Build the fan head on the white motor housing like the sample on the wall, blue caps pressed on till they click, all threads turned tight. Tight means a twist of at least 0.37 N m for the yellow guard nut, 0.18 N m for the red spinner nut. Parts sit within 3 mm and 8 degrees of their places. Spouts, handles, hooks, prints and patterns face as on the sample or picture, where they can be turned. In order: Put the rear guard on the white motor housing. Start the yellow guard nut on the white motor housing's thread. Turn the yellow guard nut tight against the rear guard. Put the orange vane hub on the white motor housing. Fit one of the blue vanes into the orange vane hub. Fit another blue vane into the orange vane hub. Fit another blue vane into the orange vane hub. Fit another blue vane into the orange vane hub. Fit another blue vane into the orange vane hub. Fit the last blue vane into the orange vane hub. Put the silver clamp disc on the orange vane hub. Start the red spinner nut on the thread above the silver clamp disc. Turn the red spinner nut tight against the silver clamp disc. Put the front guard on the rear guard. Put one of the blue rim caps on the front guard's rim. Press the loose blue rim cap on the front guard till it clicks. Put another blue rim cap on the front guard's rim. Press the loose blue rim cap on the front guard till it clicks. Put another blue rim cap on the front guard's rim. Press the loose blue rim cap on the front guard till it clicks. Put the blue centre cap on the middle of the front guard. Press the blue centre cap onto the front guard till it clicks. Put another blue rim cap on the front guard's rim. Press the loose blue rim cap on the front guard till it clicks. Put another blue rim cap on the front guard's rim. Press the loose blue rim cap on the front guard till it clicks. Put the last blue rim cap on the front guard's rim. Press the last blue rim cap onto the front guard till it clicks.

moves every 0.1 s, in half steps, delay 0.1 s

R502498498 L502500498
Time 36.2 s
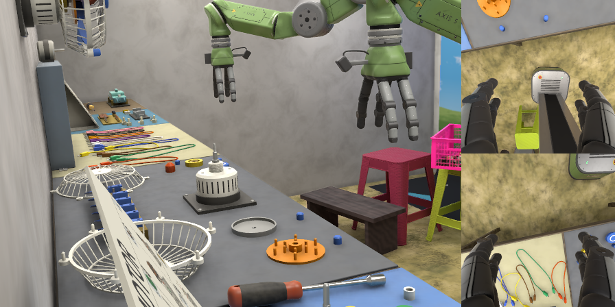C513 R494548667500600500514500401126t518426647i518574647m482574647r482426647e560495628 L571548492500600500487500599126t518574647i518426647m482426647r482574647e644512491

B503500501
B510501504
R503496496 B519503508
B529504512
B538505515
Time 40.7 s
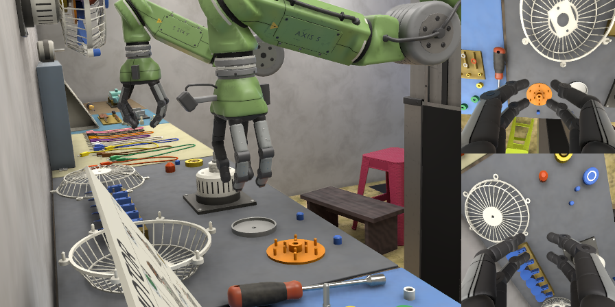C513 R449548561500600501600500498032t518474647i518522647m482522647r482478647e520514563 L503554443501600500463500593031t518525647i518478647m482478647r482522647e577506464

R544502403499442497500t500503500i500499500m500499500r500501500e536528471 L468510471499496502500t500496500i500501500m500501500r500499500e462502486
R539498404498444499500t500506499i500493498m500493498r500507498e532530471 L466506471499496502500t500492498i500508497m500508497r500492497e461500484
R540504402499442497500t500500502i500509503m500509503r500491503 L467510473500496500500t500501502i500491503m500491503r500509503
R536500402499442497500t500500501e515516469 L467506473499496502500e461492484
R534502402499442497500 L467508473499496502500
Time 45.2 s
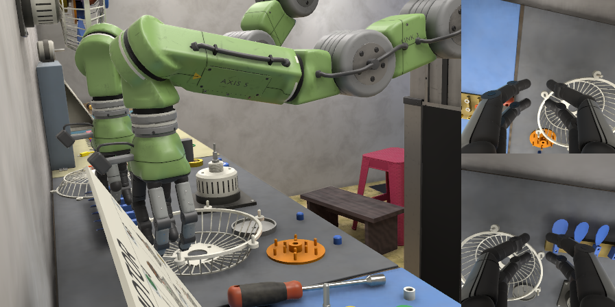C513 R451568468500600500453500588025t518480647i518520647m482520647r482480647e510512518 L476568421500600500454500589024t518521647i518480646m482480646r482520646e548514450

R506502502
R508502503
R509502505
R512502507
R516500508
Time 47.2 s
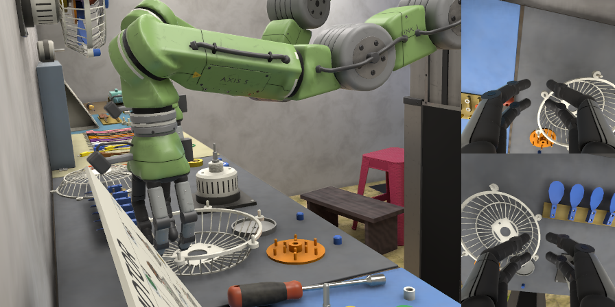C513 R469559478500600500453500588025t518480647i518520647m482520647r482480647e523524527 L476568421500600500454500589024t518521647i518480646m482480646r482520646e548512450

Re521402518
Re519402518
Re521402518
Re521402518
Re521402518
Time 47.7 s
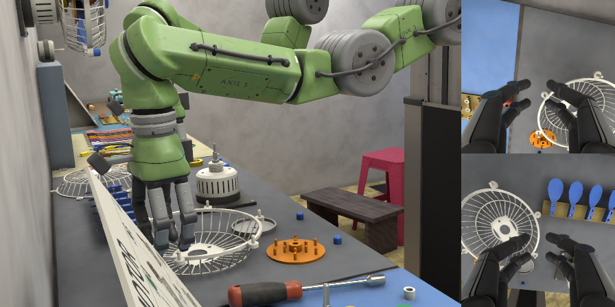C513 R470558479500600500453500588025t518480647i518520647m482520647r482480647e523524528 L476568421500600500454500589024t518521647i518480646m482480646r482520646e547514450

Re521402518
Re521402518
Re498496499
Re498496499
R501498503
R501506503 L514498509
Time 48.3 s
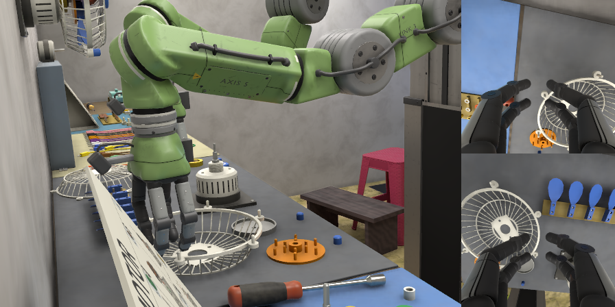C513 R470558479500600500453500588025t518480647i518520647m482520647r482480647e524523528 L476568421500600500454500589024t518521647i518480646m482480646r482520646e547514450

R503516503 L529498519
R505528504 L550502531
R503536503 L568502542
R503538503 L573504546499500497500
R503532503 L564502540
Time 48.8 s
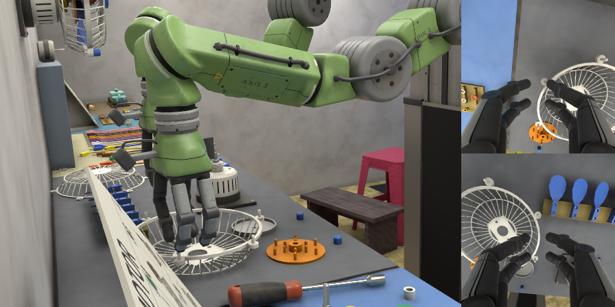C513 R470564479501600500453500588025t518480647i518520647m482520647r482480647e525525529 L485569426499600500453500589024t518521647i518480646m482480646r482520646e557518455

R501524503 L545502529
R499516502 L528502517
R499508502 L514502509
L505500504
hold
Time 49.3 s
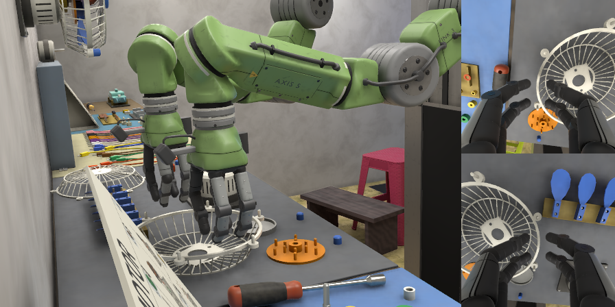C513 R470570479500600500453500588025t518480647i518520647m482520647r482480647e526526530 L495569433500600500453501588024t518521647i518480646m482480646r482520646e566521459

hold
hold
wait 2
R503496503
hold
R503498503
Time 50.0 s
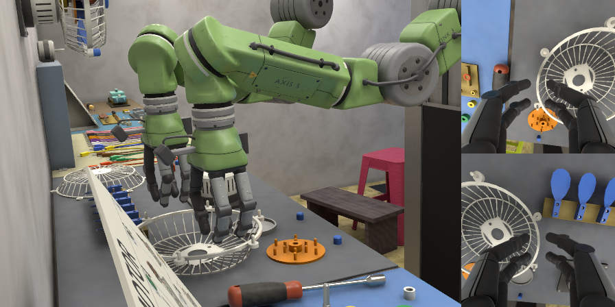C513 R470569479500600500453500588025t518480647i518520647m482520647r482480647e526526530 L495569433501600500453500588024t518521647i518480646m482480646r482520646e566520459

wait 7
Re499502497
Re499502497
Re498500499
Re499498497
Re499498497
Re508440507
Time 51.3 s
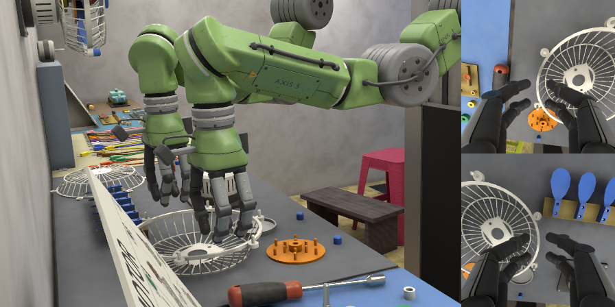C513 R471570480500600500453500588025t518480647i518520647m482520647r482480647e526527530 L495569433501600500453500589024t518521647i518480646m482480646r482520646e566521459

Re510426508
Re511414510
Re511404510
Re513402511
Re513402511
Re513402511
Re513402511
Re513402511
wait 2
R508478507495502507500
R518458515488502515500
R532440529479500522500
R545430540475498527500
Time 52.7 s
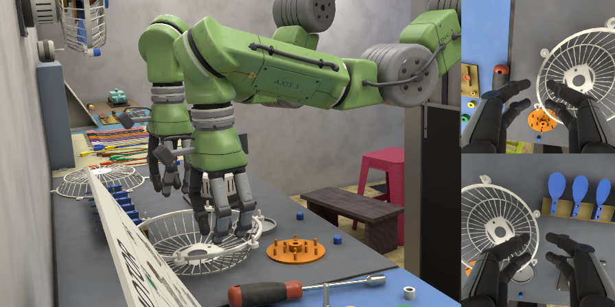C513 R472564481493600494454502589025t518480647i518520647m482520647r482480647e529529532 L495570433501600500453500589024t518521647i518480646m482480646r482520646e566521459

R555426552474500529500
R562428557474500529500
R569430561474500529500
R572434565475500527500
R570440564476500525500
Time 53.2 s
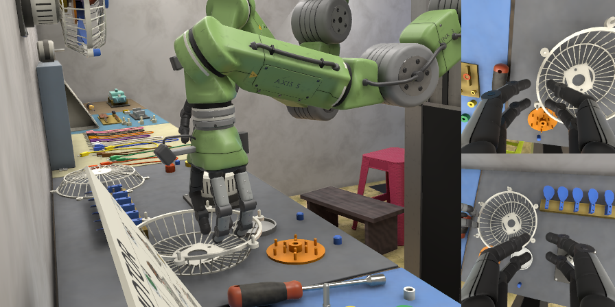C513 R487546494468590472452510587025t518480647i518520647m482520647r482480647e547540549 L495569433501600500453500589024t518521647i518480646m482480646r482520646e566521459

R566448558479500522500
R553460547485500518500
R537470533489500513500
R519484518
hold
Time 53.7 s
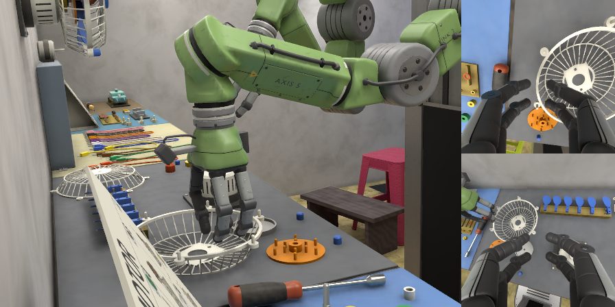C513 R499534506454579459450515585025t518480647i518520647m482520647r482480647e566540567 L495569433501600500453501588024t518521647i518480646m482480646r482520646e566521459

hold
hold
hold
hold
R504498501
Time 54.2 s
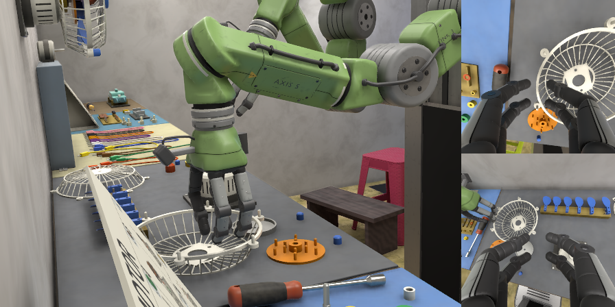C513 R499534506454579459450515585025t518480647i518520647m482520647r482480647e568540568 L495569433501600500453501589024t518521647i518480646m482480646r482520646e566521459

R504498499
hold
hold
hold
hold
R491502495510500489500
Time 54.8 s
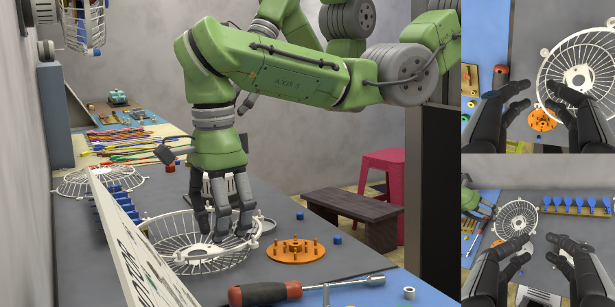C513 R500534506454579459450515585025t518480647i518520647m482520647r482480647e568539568 L495569433501600500453501589024t518521647i518480646m482480646r482520646e566521459

R480504486521500478500
R471502474526500471500
R467502469526500469500
R467504467526500469500
R469506469526500469500
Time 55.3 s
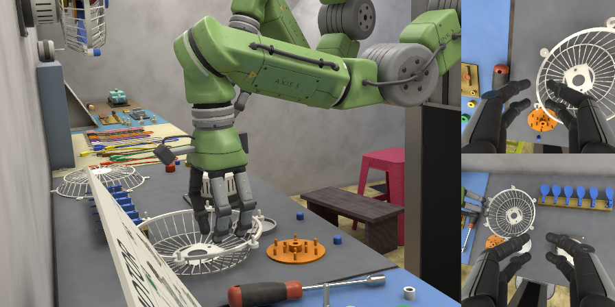C513 R494536502470592473452510587025t518480647i518520647m482520647r482480647e554532555 L495569433501600500453501589024t518521647i518480646m482480646r482520646e566521459

R467508467526498471500
R466510466525498473500
R462516465522500476500
R459526461518500481500e444444450 Le498502499
R456546458510500489500e451478454
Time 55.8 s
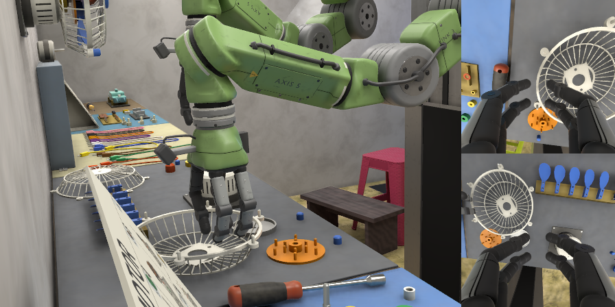C513 R486539494495600496453502588025t518480647i518520647m482520647r482480647e540509543 L495569433500600500453501589024t518521647i518480646m482480646r482520646e566521459

R454568456e459514461 Le498502499
R456588458
R459590461
R467584469
R477576477
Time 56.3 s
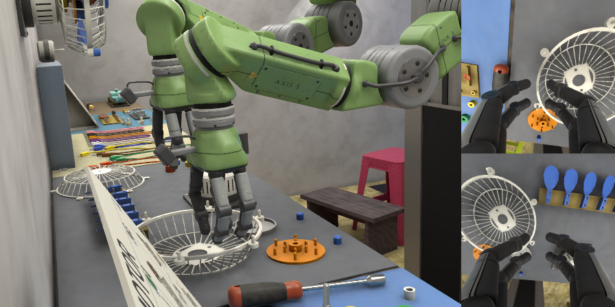C513 R474556483501600502453499588025t518480647i518520647m482520647r482480647e529511533 L495569433500600500454501589024t518521647i518480646m482480646r482520646e566521459

R486558486
R494540493
R499518497
hold
R502500501
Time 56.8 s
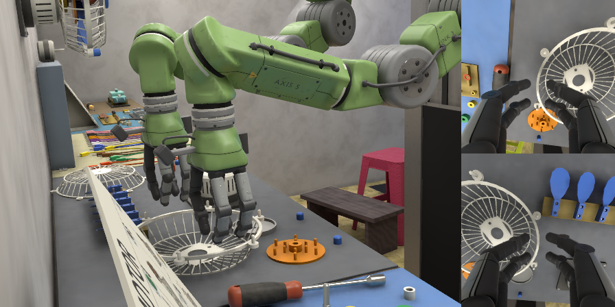C513 R471569480501600501453500588025t518480647i518520647m482520647r482480647e527515531 L495569433501600500453500589024t518521647i518480646m482480646r482520646e566521459

hold
hold
hold
hold
R499500502
hold
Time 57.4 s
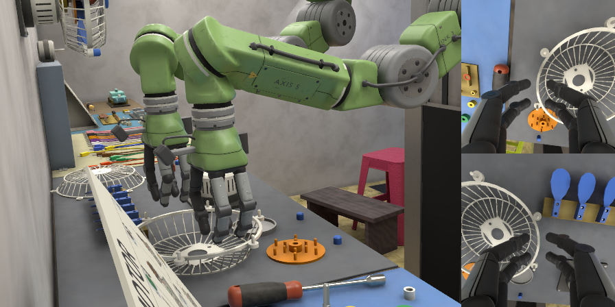C513 R470569479500600500453500589025t518480647i518520647m482520647r482480647e527516531 L495569433501600500453500589024t518521647i518480646m482480646r482520646e566521459

hold
hold
R503516503 L502518501
R503534503 L502536501
R503542503 L502542501
R502534501 L499534502
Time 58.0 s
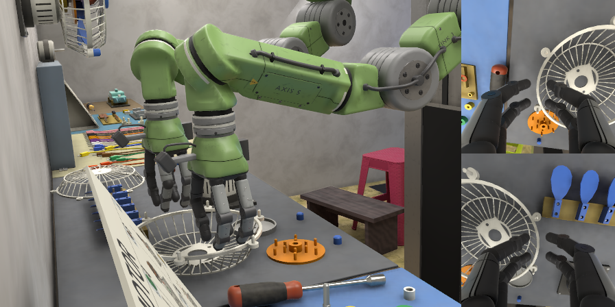C513 R471573480500600500453500588025t518480647i518520647m482520647r482480647e527517531 L495573433501600500453500589024t518521647i518480646m482480646r482520646e566523459

R502520501497500501500 L501520503501500503500
hold
hold
hold
R501498503t500503500i500497500m500497500r500503500 Lt500497500i500502500m500502500r500498500
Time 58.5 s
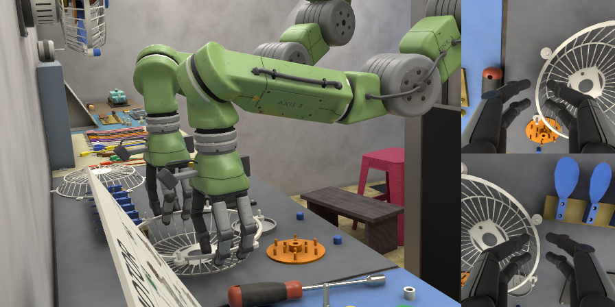C513 R470578480500600499454500589025t518480647i518520647m482520647r482480647e528519532 L495578433500600500453500589024t518521647i518480646m482480646r482520646e567525459

Rt500505500i500494500m500494500r500506500 Lt500495500i500505500m500505500r500495500
Rt500505500 Lt500495500
Rt500505500i500494500m500494500r500506500 Lt500495500i500505500m500505500r500495500
Rt500505500i500494500m500494500r500506500 Lt500495500i500505500m500505500r500495500
Rt500505500i500494500m500494500r500506500 Lt500495500i500505500m500505500r500495500
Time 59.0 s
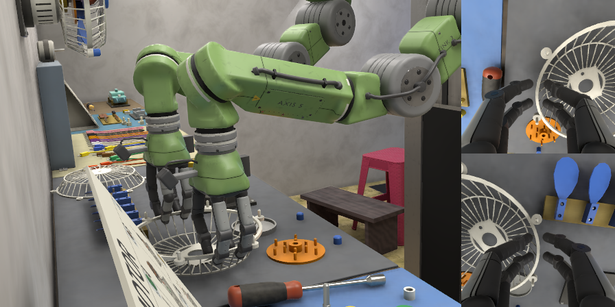C513 R470578480500600499454500589014t518485647i518515647m482515647r482485647e528519532 L495578433500600500453500589015t518515647i518485646m482485646r482515646e567525459

Rt500505500i500494500m500494500r500506500 Lt500495500i500505500m500505500r500495500
Rt500505500i500494500m500494500r500506500 Lt500495500i500505500m500505500r500495500
Rt500505500i500494500m500494500r500501500 Lt500495500i500505500m500505500r500495500
Rt500502499i500495498m500496498r500505498 Lt500500499i500505500m500505500r500495500
Rt500506496i500489494m500490494r500512494 Lt500497499i500503499m500503499r500497499
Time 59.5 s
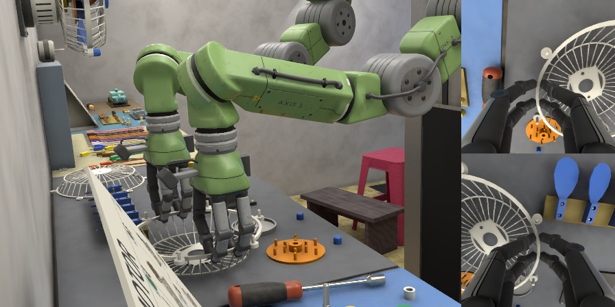C513 R470578480500600499454500589001t518491648i518508648m482508648r482490648e528519532 L495578433500600500454499589002t518509647i518491647m482491647r482509647e567525459

Rt500511494i500484491m500484491r500518491 Lt500493497i500509496m500509496r500492496
Ri500483491r500518491 Lt500488494i500514492m500515492r500486492
Ri500484492 Lt500487494i500516492m500517491r500484492
hold
L502498501
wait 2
R501474503 L502474501
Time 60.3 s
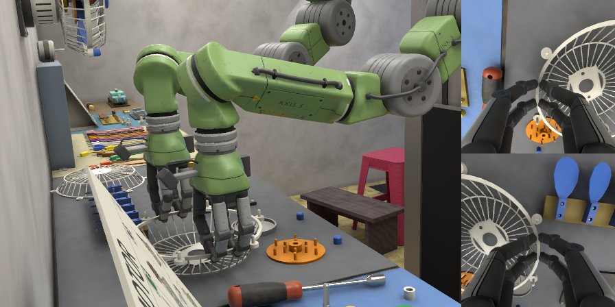C513 R470578480500600499454501589000t518492646i518507647m482507646r482492647e528519532 L495578433500600501454499589000t518508646i518493646m482492646r482507646e567525459

R503448503 L502448501
R511424504 L511426504
R523420508 L523420508
R526432510 L526432510
R524456509 L523454508
